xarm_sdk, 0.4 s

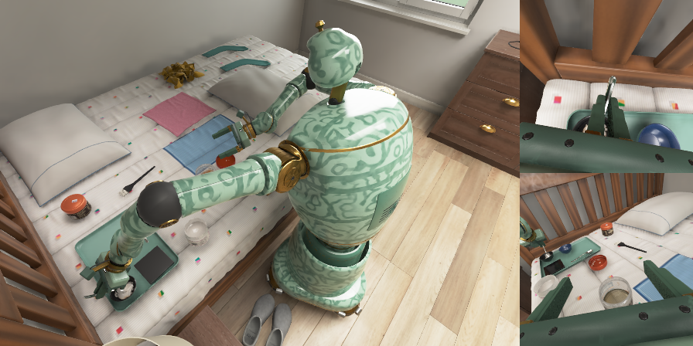R 502 213 211, 35 88 -32, 93 -37 0, 110. L 315 793 92, 2 68 -73, 100 -4 0, 7. Base. Camera -158 587 923, 48 -44 -76, -65 -76 2
right.set_servo_cartesian([502.2, 213.0, 211.3, -179.5, -71.6, 67.5])
right.set_gripper_position(849)
left.set_servo_cartesian([314.7, 793.0, 92.0, -180.0, -43.1, 87.9])
left.set_gripper_position(51)
base.move(0.0, 0.0, 0.0)

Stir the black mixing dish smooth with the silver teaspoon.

right.set_servo_cartesian([502.3, 213.0, 211.3, -179.5, -71.6, 67.5])
left.set_servo_cartesian([305.9, 793.7, 92.3, -179.9, -43.7, 87.9])
left.set_gripper_position(1)
